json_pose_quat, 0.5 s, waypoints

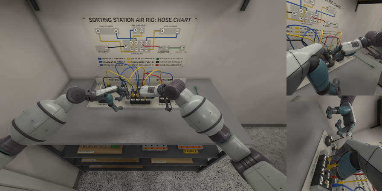R 653 -13 128, 56 11 -82, 13 97 21, 0, tips 21 46 153, 33 71 155, 8 58 151. L 552 105 167, -22 -70 -68, -90 41 -14, 35, tips 23 -20 140, 23 -96 141, 9 -54 93. Base. Head 0 45. Camera 117 0 666, 71 0 -71, 0 -100 0
{"right": {"position": [0.653, -0.013, 0.128], "rotation": [0.288, 0.094, 0.949, 0.084], "gripper": 0.000, "thumb": [0.021, 0.046, 0.153], "index": [0.033, 0.071, 0.155], "middle": [0.008, 0.058, 0.151]}, "left": {"position": [0.552, 0.105, 0.167], "rotation": [0.298, 0.472, -0.786, 0.267], "gripper": 0.035, "thumb": [0.023, -0.020, 0.140], "index": [0.023, -0.096, 0.141], "middle": [0.009, -0.054, 0.093]}, "base": [0.000, 0.000, 0.000], "head": [-0.001, 0.785]}

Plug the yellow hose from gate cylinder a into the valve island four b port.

{"right": {"position": [0.653, -0.025, 0.135], "rotation": [0.238, 0.272, 0.931, 0.058], "thumb": [0.029, 0.066, 0.146], "index": [0.030, 0.052, 0.147], "middle": [0.008, 0.056, 0.150]}, "left": {"position": [0.533, 0.110, 0.131], "rotation": [0.159, 0.514, -0.830, 0.147], "thumb": [0.022, -0.020, 0.140], "index": [0.023, -0.097, 0.141]}}
